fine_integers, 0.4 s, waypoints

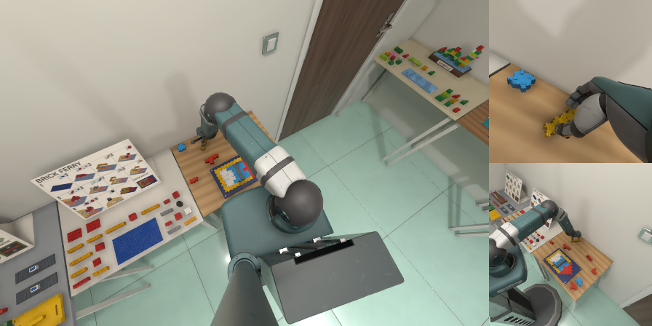R 632 254 52, -7 18 -98, 99 12 -4, 43, tips 15 16 125, 21 74 126, 4 76 126. Base. Camera -2 157 994, 40 -11 -91, -27 -96 0
63239,25389,5178,-19764,-22130,-1383,4345,1548,1632,12482,2097,7391,12563,402,7563,12554,0,0,0

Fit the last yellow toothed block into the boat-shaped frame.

62826,25661,5167,-15773,-27411,1710,3429,1545,2318,12388,2095,6876,12512,403,6981,12504,-7,0,3
